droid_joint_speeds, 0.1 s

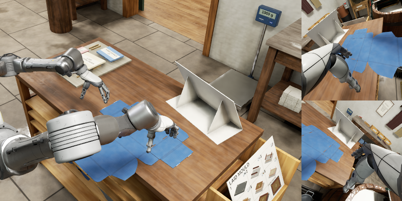R joints -11 134 -5 130 74 -24 65, 537 -430 312, 0 0 -100, 100 0 0, 104, tips 9 -10 133, 25 112 135, 7 113 135, -11 113 131. L joints 53 45 -47 113 67 -71 23, 618 79 169, -14 -6 -99, -66 75 5, 104, tips 9 10 133, 25 -112 135, 6 -113 135, -11 -113 131. Torso joints 794. Base. Camera -127 -976 1189, 58 52 -63, 69 -72 5

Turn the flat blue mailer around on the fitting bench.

[0.01, 0.02, 0.00, 0.00, 0.04, 0.01, -0.02, 0.00, 0.000, 0.000, 0.000, 0.000, 0.000, 0.000, 0.000, 0.000, 0.000, 0.000, 0.000, 0.000, -0.26, 0.04, 0.27, -0.05, 0.75, 0.61, -1.40, 0.00, 0.000, 0.000, 0.000, 0.000, 0.000, 0.000, 0.000, 0.000, 0.000, 0.000, 0.000, 0.000, -0.007, 0.000, 0.000, 0.00]
